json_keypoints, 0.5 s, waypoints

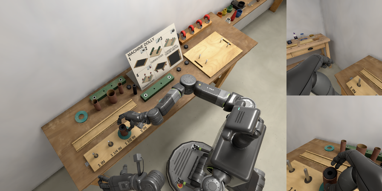R 574 156 133, 25 55 -79, 96 -21 16, 48, tips 16 14 125, 24 77 125, 6 76 126, -10 43 56, -22 42 51. L 447 394 312, 54 -18 -82, -53 -83 -17, 96, tips 15 12 123, 21 -106 124, 4 -106 125, -13 -107 122, -28 -104 102. Base. Camera 270 393 1200, 26 -39 -89, -86 -51 -3
{"right": {"points": [543.9, 90.0, 227.8, 541.6, 163.7, 127.2, 607.1, 149.2, 138.0], "thumb": [15.7, 13.7, 125.0], "index": [24.4, 77.4, 125.5], "middle": [6.0, 76.0, 125.5], "ring": [-9.8, 42.7, 56.4], "little": [-22.1, 41.5, 51.4]}, "left": {"points": [381.8, 415.4, 410.2, 416.3, 346.0, 301.7, 477.9, 442.2, 321.8], "thumb": [15.0, 12.0, 123.1], "index": [21.1, -105.7, 124.2], "middle": [4.0, -106.2, 125.3], "ring": [-12.5, -106.9, 121.5], "little": [-28.1, -104.4, 102.2]}, "base": [0.0, 0.0, 0.000]}

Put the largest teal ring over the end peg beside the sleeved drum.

{"right": {"points": [496.0, -61.4, 265.3, 455.2, -15.9, 147.0, 569.0, -12.6, 165.2], "thumb": [15.4, -8.9, 124.1], "index": [23.3, 102.6, 125.6], "middle": [6.0, 101.9, 125.6], "ring": [-9.7, 41.2, 64.8], "little": [-21.8, 39.9, 58.9]}, "left": {"points": [381.6, 414.5, 410.4, 416.1, 345.3, 301.8, 477.8, 441.5, 322.1]}, "base": [0.0, -0.1, 0.000]}
